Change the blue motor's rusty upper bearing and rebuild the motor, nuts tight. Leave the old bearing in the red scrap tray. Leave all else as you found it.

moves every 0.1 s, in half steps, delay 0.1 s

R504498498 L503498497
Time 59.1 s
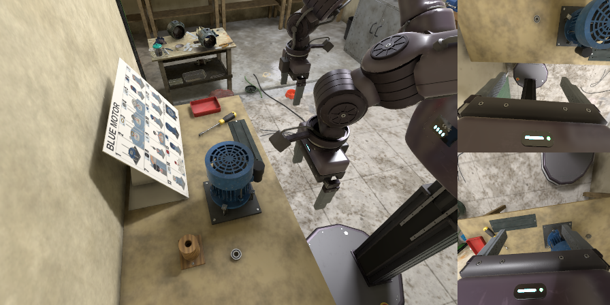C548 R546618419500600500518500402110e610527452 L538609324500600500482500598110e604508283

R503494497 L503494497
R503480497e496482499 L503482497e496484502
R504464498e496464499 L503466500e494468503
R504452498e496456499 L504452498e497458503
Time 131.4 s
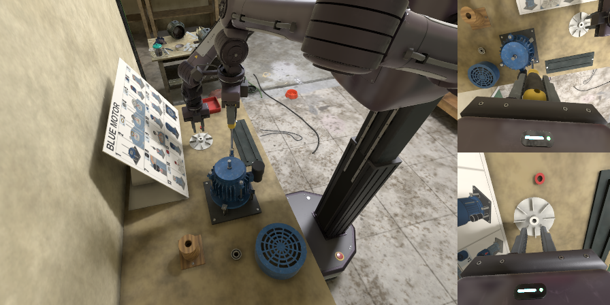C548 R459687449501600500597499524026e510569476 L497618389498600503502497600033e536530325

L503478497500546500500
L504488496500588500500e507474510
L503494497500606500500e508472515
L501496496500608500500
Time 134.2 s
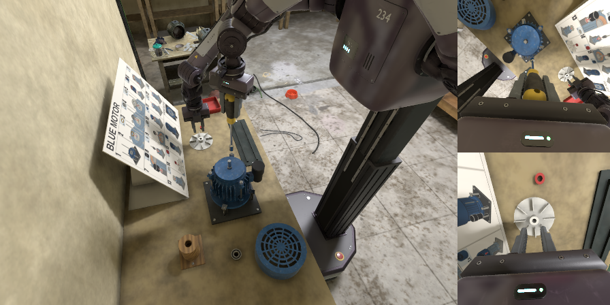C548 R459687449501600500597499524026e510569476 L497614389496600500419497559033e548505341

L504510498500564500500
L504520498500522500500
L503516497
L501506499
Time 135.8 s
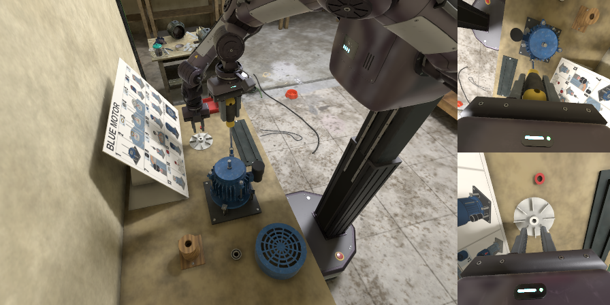C548 R459687449501600500597499524026e510569476 L496618389499600496411497455033e539518336

L503498497499382501500e486532495
L504498496499384501500e494514497
L506498497500384500500e497510497
L506498497500384500500e497508497
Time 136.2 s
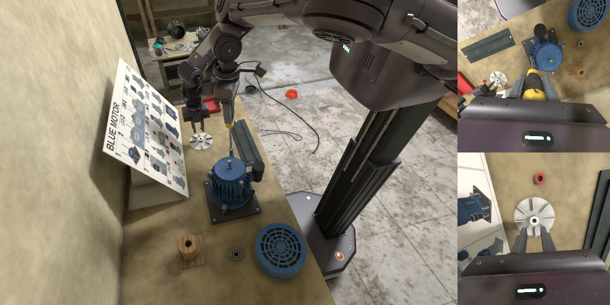C548 R459687449501600500597499524026e510569476 L496618388502600496491497400033e537523333

L506498497500382500500e498504496
L504498496500382500500e497508492
L506498497500382500500e498510490
L506498497500382500500e498512487
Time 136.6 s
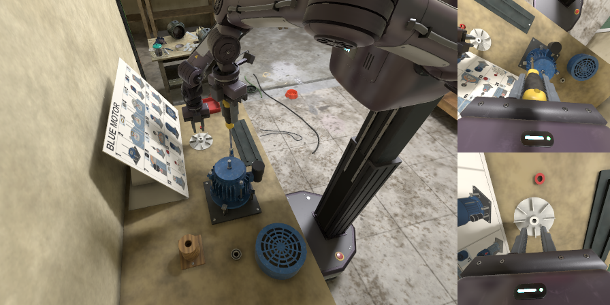C548 R459687449501600500597499524026e510569476 L496618388504600500571497430033e537525331

L506498497500384500500e497514486
L507498498500382500500e497512489
L507498498500382500500
L506498500500382500500e498510493
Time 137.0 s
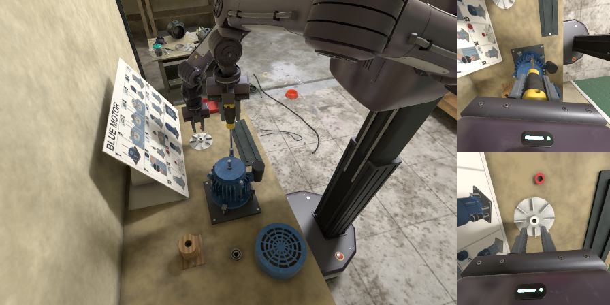C548 R459687449501600500597499524026e510569476 L497618388503600503600497501033e537527327

L504500501500382500500e499504499
L504498501500382500500e499502501
L504498501500384500500
L503494500500392500500e494518500
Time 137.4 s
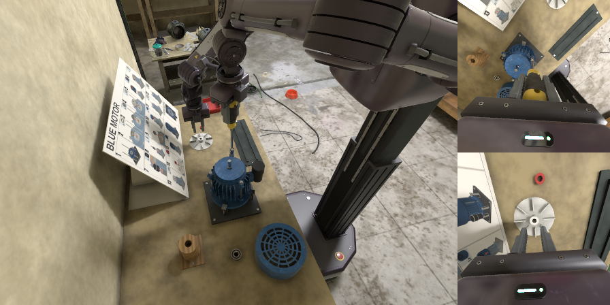C548 R459687449501600500597499524026e510569476 L497618388500600504562497579033e536528325

L503486497500432500500
L503478497500482500500e506478505
L504480498500544500500e512460511
L506488497500594500500e512460514
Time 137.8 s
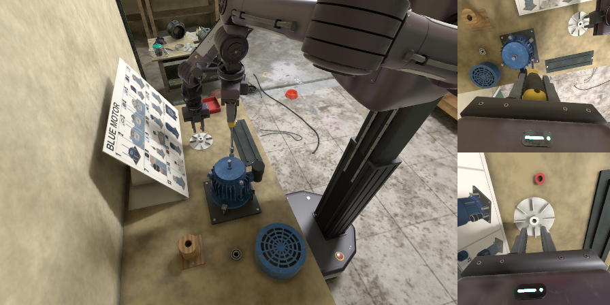C548 R459687449501600500597499524026e510569476 L497615389498600503505497600033e537528325

L504494496500614500500e510468515
L501496496500616500500
L501498496500614500500
L500498497500614500500
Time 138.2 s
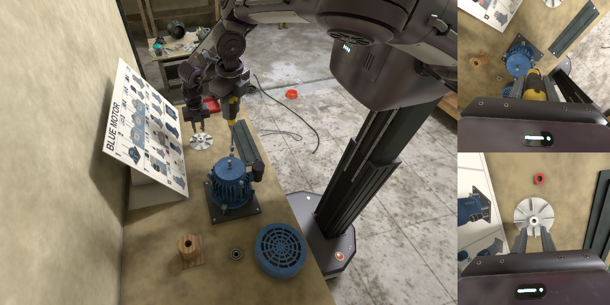C548 R459687449501600500597499524026e510569476 L497614388501600504574497567033e539520327

L501498499501614501500
L501496499501616501500
L503496497500618500500e512472539
L501498499499616501500
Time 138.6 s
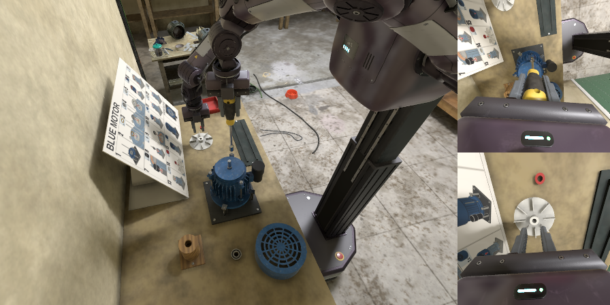C548 R459687449501600500597499524026e510569476 L497614388503600503600497497033e541515332

L501498499501616501500
L501498499500618500500
L501498499500618500500e508488529
L503498500500618500500e502498518
